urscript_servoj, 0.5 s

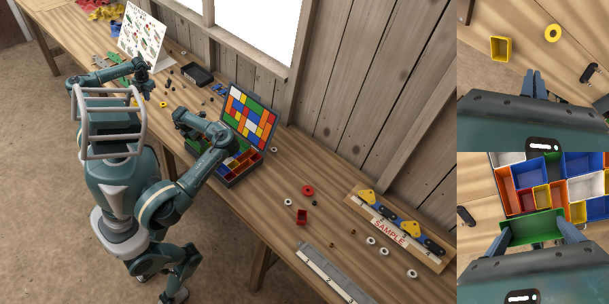R joints 106 -3 -105 93 -93 76 -84, 419 97 109, 30 -1 -95, 2 -100 2, 93. L joints 108 82 -108 93 -88 89 -148, 408 501 108, 0 0 -100, 38 -92 0, 3. Torso joints 380. Base. Camera -172 -774 1274, 43 47 -77, 74 -67 1
servoj([1.8424, -0.0575, -1.8241, 1.6258, -1.6204, 1.3325, -1.4740]) # right
rq_move(39) # right
servoj([1.8811, 1.4377, -1.8850, 1.6183, -1.5283, 1.5598, -2.5770]) # left
rq_move(248) # left
set_torso([0.380])
set_base([0.000, 0.000, 0.0000])

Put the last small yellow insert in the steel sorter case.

servoj([1.8304, -0.0713, -1.8318, 1.6200, -1.6334, 1.3222, -1.4537]) # right
rq_move(32) # right
servoj([1.7824, 1.4476, -1.8865, 1.3327, -1.5245, 1.4734, -2.8170]) # left
rq_move(240) # left
